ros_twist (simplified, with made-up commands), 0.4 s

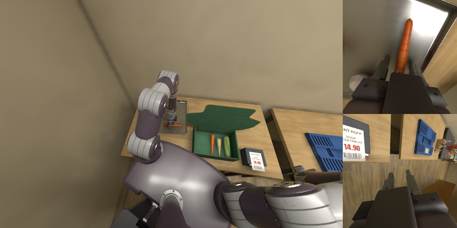R 341 -500 256, 45 -49 -75, 50 -56 66, 34. L 355 246 20, -9 -2 -100, -87 -48 8, 55. Base. Camera 1 33 887, 44 26 -86, 50 -87 0

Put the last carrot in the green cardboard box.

right_twist: {linear: {x: -0.001, y: 0.000, z: 0.000}, angular: {x: 0.00, y: 0.00, z: 0.00}}
right_gripper: {position: 0.034}
left_twist: {linear: {x: -0.001, y: 0.001, z: 0.000}, angular: {x: 0.00, y: 0.01, z: 0.00}}
left_gripper: {position: 0.023}
cmd_vel: {linear: {x: 0.000, y: 0.000}, angular: {z: 0.000}}
